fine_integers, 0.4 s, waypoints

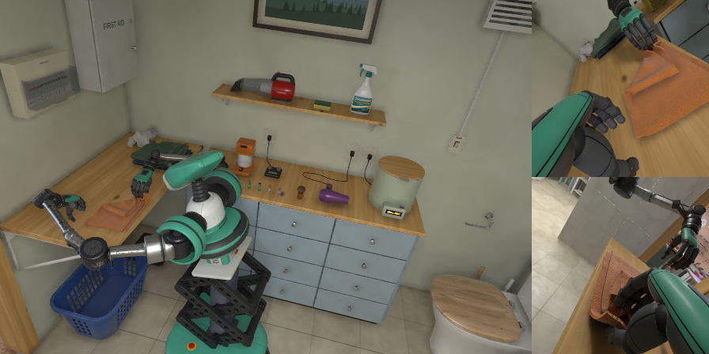R 507 -161 902, -1 31 -95, -4 95 31, 29, tips 15 25 124, 21 69 125, 4 69 125, -12 69 122, -28 72 110. L 634 145 955, 3 -18 -98, -11 98 -18, 50, tips 15 -14 124, 21 -79 125, 4 -80 125, -13 -80 122, -28 -82 109. Base. Camera -453 1136 2011, 20 -83 -52, -95 -30 10
50715,-16146,90152,678,-30991,-4951,2897,1484,2511,12410,2080,6879,12509,392,6937,12508,-1228,6945,12154,-2750,7155,10957,63351,14524,95480,-1690,31078,-2769,5022,1533,-1406,12418,2107,-7906,12515,380,-7951,12508,-1264,-8000,12164,-2761,-8196,10906,0,0,0

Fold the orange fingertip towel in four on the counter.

50825,-17868,91360,674,-31123,-4190,3853,1482,2057,12410,2081,7327,12510,389,7425,12508,-1228,7387,12155,-2750,7589,10958,63344,14534,95489,-1690,31077,-2770,5035,1546,-1448,12417,2109,-7863,12514,376,-7963,12505,-1272,-8066,12158,-2761,-8183,10908,-7,1,0
